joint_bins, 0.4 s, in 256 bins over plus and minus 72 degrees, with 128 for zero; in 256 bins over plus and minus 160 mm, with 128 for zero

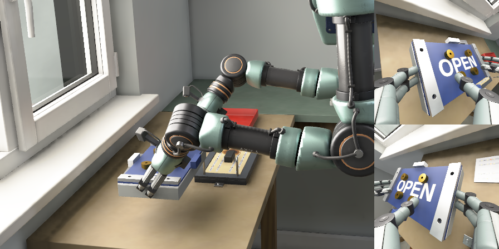R joints -12 -3 110 36 -69 73, 466 -93 135, 47 57 -67, 34 -82 -46, 70, tips 0 -44 146, 12 43 146, -12 43 146. L joints -11 2 111 40 -68 75, 466 115 137, 47 -57 -67, -33 -82 46, 70, tips 0 44 146, 12 -42 146, -12 -42 146. Torso joints 866. Base. Camera 41 1328 664, 26 -91 -31, -96 -26 -5

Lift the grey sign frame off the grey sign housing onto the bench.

144 127 106 127 132 126 109 128 128 128 128 129 128 128 128 128 144 130 106 131 132 123 111 128 128 128 128 127 128 128 128 129 128 128 128 128
